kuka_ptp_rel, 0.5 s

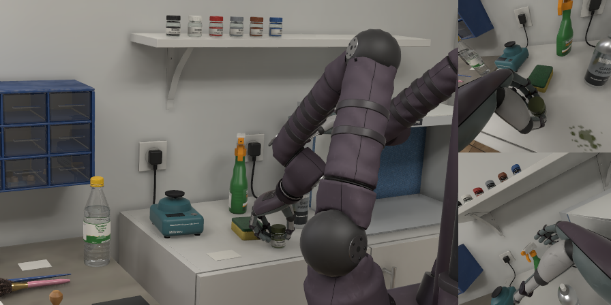R joints -20 9 -13 131 -18 -37 59, 635 -107 266, 51 79 -35, 86 -43 28, 114, tips 15 -24 137, 21 109 141, 4 109 141, -13 110 136, -28 111 118. L joints 105 -42 117 124 143 -1 -80, 531 1 36, 21 -33 -92, -85 -53 0, 30, tips 15 -17 139, 22 -61 141, 4 -62 141, -13 -55 136, -27 -58 121. Torso joints 423. Camera -904 948 626, 85 -47 -22, -48 -88 4

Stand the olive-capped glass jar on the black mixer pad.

L: PTP_REL {A1 -7.07, A2 19.11, A3 -9.34, A4 3.47, A5 -10.73, A6 -8.62, A7 -6.19}
L: GRIP(14.3)
L: SET_thumb({thumb_x -0.5, thumb_y -1.8, thumb_z -1.0})
L: SET_index({index_x 0.2, index_y -0.9, index_z 0.4})
